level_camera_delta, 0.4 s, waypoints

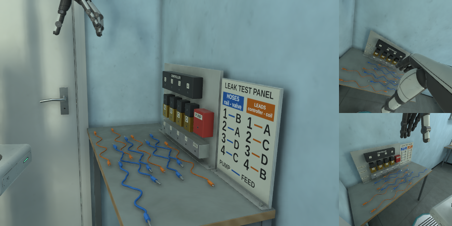R -363 -67 1197, 0 100 0, 99 0 12, 136, tips 21 -15 175, 30 148 177, 6 149 178, -18 150 173, -40 147 146. Base. Camera 436, 0 21 98, 100 -2 0

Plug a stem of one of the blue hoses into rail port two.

R500498496 B502510500
